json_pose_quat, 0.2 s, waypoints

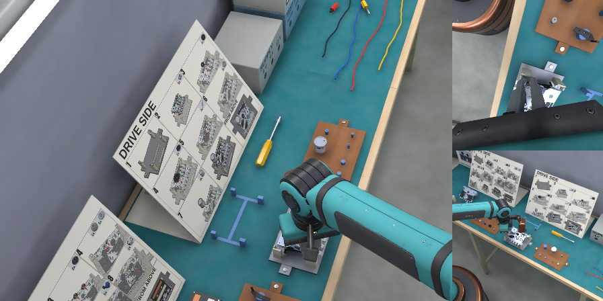R 547 -106 845, -1 0 -100, 64 77 0, 12. Camera 178 419 2014, 45 -42 -79, -77 -63 -10
{"arm": {"position": [0.547, -0.106, 0.845], "rotation": [0.002, -0.343, -0.939, 0.001], "gripper": 0.012}}

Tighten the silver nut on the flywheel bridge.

{"arm": {"position": [0.545, -0.110, 0.846], "rotation": [0.000, -0.053, -0.999, -0.001]}}
